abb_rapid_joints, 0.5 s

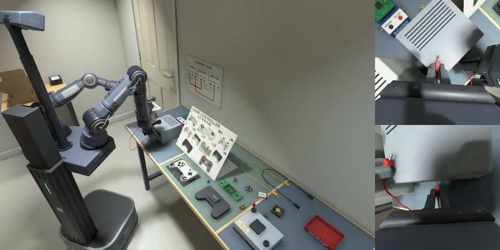R joints 29 40 -20 127 123 31 -125, 376 -355 47, 53 14 -84, -53 -72 -45, 11. L joints -40 84 14 46 -16 46 -35, 467 -336 123, 3 -42 -91, -100 -5 0, 11. Torso joints 587. Base. Camera -744 -1025 980, 78 28 -56, 32 -95 -2
T_ROB_R: MoveAbsJ [29.2,39.9,-20.1,127.2,122.5,31.2,-124.9], vmax, fine, tool0;
T_ROB_R: g_MoveTo 10.9;
T_ROB_L: MoveAbsJ [-40.1,84.4,14.5,46.4,-16.3,46.1,-35.4], vmax, fine, tool0;
T_ROB_L: g_MoveTo 10.9;
Set_torso [587.5];
Set_base [0.0,0.0,0.0];

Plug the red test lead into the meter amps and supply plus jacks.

T_ROB_R: MoveAbsJ [29.8,39.6,-18.9,124.6,119.6,29.2,-121.3], vmax, fine, tool0;
T_ROB_R: g_MoveTo 0.0;
T_ROB_L: MoveAbsJ [-40.2,85.5,14.1,45.9,-16.5,45.8,-35.4], vmax, fine, tool0;
T_ROB_L: g_MoveTo 0.2;
Set_torso [586.6];
